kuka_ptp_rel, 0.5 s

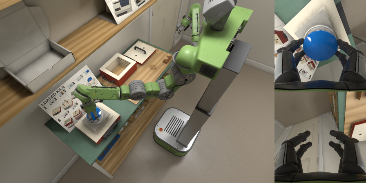R joints 52 -26 90 66 70 -144 -60, 389 -500 209, 36 -12 -93, 31 95 0, 51, tips 18 -34 147, 18 34 147, -18 34 147, -18 -34 147. L joints 45 30 60 17 52 -138 -28, 474 589 163, 0 0 -100, -82 58 0, 85, tips 19 52 147, 18 -50 147, -18 -50 147, -18 52 147. Torso joints 759. Base. Camera -70 796 1116, 35 -45 -82, -81 -58 -3

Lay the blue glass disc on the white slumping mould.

R: GRIP(51.6)
L: PTP_REL {A1 -0.58, A2 2.44, A3 -4.18, A4 -0.90, A5 -1.88, A6 1.06, A7 -0.50}
L: GRIP(70.5)
